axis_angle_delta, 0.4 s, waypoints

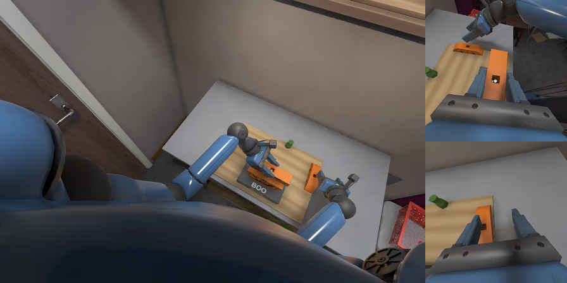R 455 -435 84, 73 -17 -66, -22 -97 0, 67. L 379 -155 199, -22 -76 -61, -96 27 0, 42. Base. Camera 91 17 899, 44 12 -89, 26 -96 0

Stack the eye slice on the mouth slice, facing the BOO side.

right position: 0.0 0.0 0.0
left position: -0.1 0.1 -4.2; rotation: 0.91 0.19 0.38 0.1; gripper: 3.2
base: 0.0 0.0 0.0
